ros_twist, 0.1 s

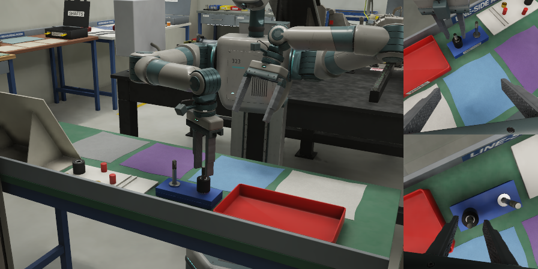R 696 -1 108, 0 0 -100, -64 -77 0, 52. L 483 87 226, 38 -24 -89, -53 -85 0, 128. Base. Camera 1837 370 645, -89 -30 -34, -32 95 1

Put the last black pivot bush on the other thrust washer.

right_twist: {linear: {x: -0.009, y: -0.109, z: 0.073}, angular: {x: 0.00, y: 0.00, z: -0.09}}
right_gripper: {position: 0.052}
left_twist: {linear: {x: 0.000, y: 0.000, z: 0.000}, angular: {x: 0.00, y: 0.00, z: 0.00}}
left_gripper: {position: 0.128}
cmd_vel: {linear: {x: 0.000, y: 0.000}, angular: {z: 0.00}}
